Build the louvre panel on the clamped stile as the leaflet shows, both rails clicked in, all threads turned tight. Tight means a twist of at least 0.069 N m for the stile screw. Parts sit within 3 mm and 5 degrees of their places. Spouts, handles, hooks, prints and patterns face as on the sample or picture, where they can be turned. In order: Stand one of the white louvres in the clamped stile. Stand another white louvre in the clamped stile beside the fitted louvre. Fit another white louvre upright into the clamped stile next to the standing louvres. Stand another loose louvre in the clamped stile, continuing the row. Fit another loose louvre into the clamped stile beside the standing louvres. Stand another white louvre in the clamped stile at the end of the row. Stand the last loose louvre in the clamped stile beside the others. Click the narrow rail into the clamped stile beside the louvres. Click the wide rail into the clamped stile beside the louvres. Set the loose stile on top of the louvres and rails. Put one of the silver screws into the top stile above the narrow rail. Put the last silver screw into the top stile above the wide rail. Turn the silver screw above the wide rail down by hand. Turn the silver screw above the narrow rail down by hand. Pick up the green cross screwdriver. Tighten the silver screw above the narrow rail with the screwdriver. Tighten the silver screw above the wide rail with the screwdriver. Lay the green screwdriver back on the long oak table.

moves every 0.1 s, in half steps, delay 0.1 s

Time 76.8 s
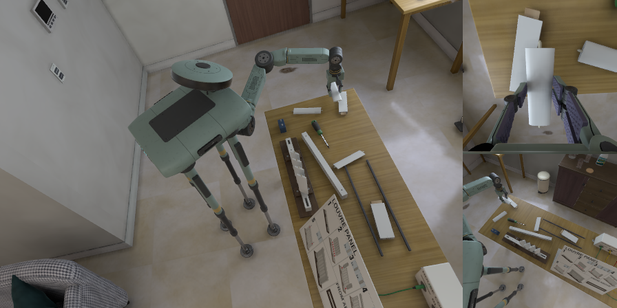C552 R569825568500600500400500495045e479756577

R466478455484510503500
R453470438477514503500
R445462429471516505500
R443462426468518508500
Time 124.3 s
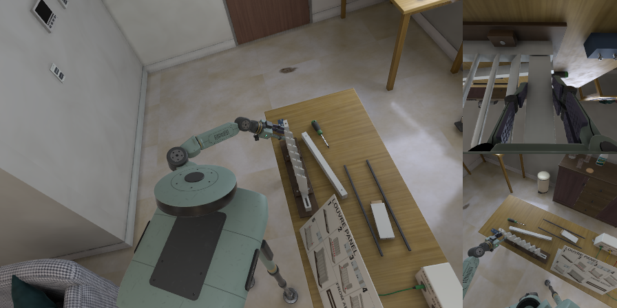C552 R490811494575565509488500599044e371754438

hold
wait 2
R500498500
R500500500500500500510
R500500500500500500505
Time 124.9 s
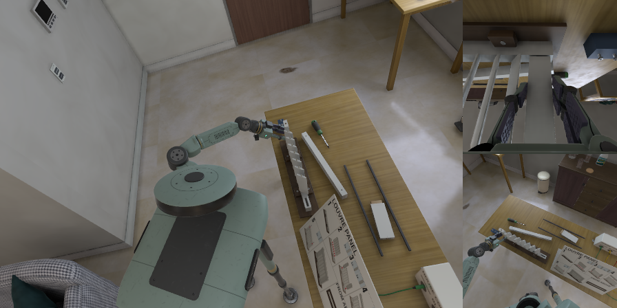C552 R490811494575566509488500599044e371753438

hold
hold
R500502500
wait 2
R493494501
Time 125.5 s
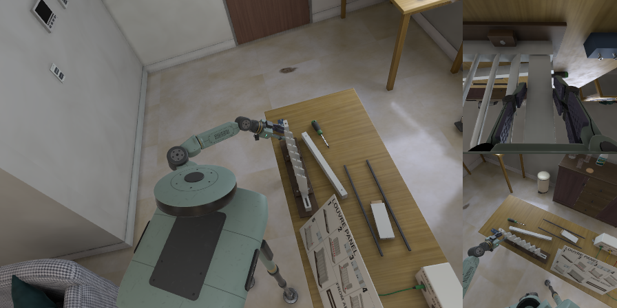C552 R490811494575566509489500599049e371753438

R483486501
R472476500
R465468495498502501500
R465454482497508505500e481496477
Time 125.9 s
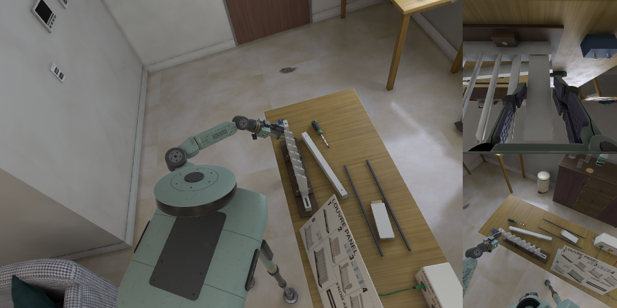C552 R486808494575566509488500599049e369753436

R468442470492514509500e488494482
R477428452488522510500e492504493
R485416440486526511500e503498503
R498416437483530511500e518490516
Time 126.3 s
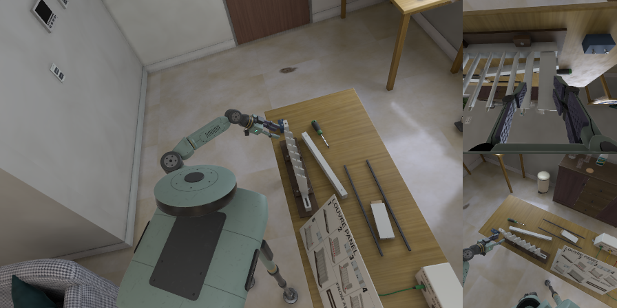C552 R479795488571570498498505600049e366752432

R513416436482536509517e534502539
R529418438479540506500e554504557
R543424439477542506500e571492563
R559430442478546505500
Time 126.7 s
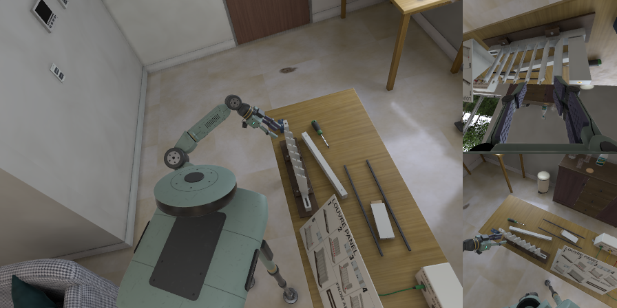C552 R482776474563573472522518596052e373751438

R573436444478550502500
R584452451478550502500
R592462454481550502500
R597474458484548500500
